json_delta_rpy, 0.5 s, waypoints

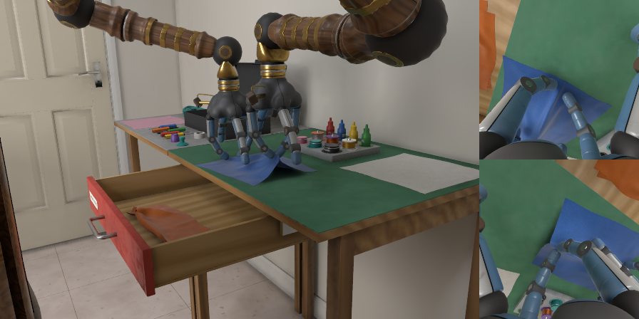R 593 190 884, 0 0 -100, 37 93 0, 195, tips 0 -139 160, 9 0 178, 0 139 161, -9 0 178. L 610 392 840, 1 -1 -100, 37 93 0, 195, tips 0 139 160, 18 0 179, 0 -138 162, -23 0 181. Base. Camera -70 -560 1134, 58 78 -26, 80 -60 -3

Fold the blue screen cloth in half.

{"right": {"position": {"x": 0.1, "y": 0.1, "z": 0.0}, "thumb": {"thumb_x": 0.0, "thumb_y": -0.5, "thumb_z": -0.6}, "index": {"index_x": -3.8, "index_y": 0.3, "index_z": -2.4}, "middle": {"middle_x": 0.0, "middle_y": 0.3, "middle_z": -0.3}, "ring": {"ring_x": 3.9, "ring_y": -0.4, "ring_z": -2.2}}, "left": {"position": {"x": -1.7, "y": 0.8, "z": -2.2}, "rotation": {"roll": 0.1, "pitch": 0.5, "yaw": 0.0}, "thumb": {"thumb_x": 0.0, "thumb_y": 0.1, "thumb_z": -0.4}, "index": {"index_x": -0.8, "index_y": 0.0, "index_z": -0.2}, "middle": {"middle_x": 0.0, "middle_y": -0.8, "middle_z": -0.6}, "ring": {"ring_x": 6.2, "ring_y": 0.0, "ring_z": -1.8}}, "base": {"forward": -0.1, "left": 0.1, "turn_left": 0.0}}
